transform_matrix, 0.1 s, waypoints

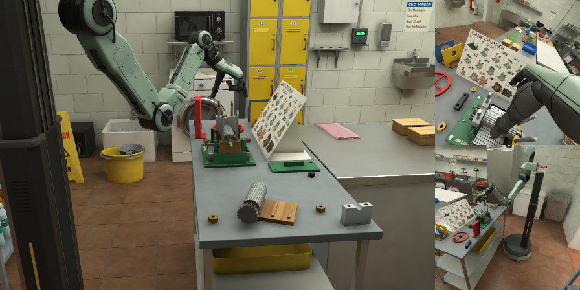R 524 439 1121, 0 24 -97, 100 -1 0, 82, tips 19 -13 147, 19 124 149, 8 53 88, -13 49 78. Base. Camera 298 -1122 1460, 10 94 -33, 99 -11 0
matrix: 0.013 1.000 -0.001 0.524 0.970 -0.013 0.242 0.439 0.242 -0.004 -0.970 1.121; gripper: 0.082; thumb: 0.019 -0.013 0.147; index: 0.019 0.124 0.149; middle: 0.008 0.053 0.088; ring: -0.013 0.049 0.078
base: 0.000 0.000 0.000

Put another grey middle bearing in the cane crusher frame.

matrix: -0.058 0.997 -0.058 0.576 0.984 0.067 0.162 0.332 0.166 -0.048 -0.985 1.121; thumb: 0.019 -0.012 0.147; middle: 0.008 0.052 0.089; ring: -0.013 0.048 0.080
